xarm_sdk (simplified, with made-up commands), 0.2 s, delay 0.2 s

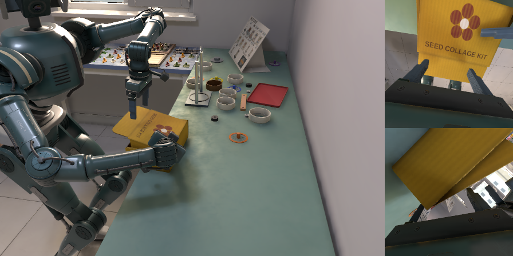R 499 -81 841, -23 89 -40, -85 1 52, 82. L 374 -11 916, -10 1 -100, -4 -100 -1, 94. Base. Camera 772 -913 1415, -19 84 -51, 98 22 0
right.set_servo_cartesian([498.9, -81.3, 841.1, 127.7, 48.9, -135.3])
right.set_gripper_position(637)
left.set_servo_cartesian([374.4, -10.7, 915.7, -179.6, 5.6, -2.5])
left.set_gripper_position(723)
base.move(0.0, 0.0, 0.0)

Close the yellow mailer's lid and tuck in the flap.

right.set_servo_cartesian([499.1, -81.4, 839.7, 128.3, 48.9, -134.8])
left.set_servo_cartesian([303.4, -33.1, 911.5, -179.5, 5.0, -2.0])
base.move(0.1, 0.1, 0.0)
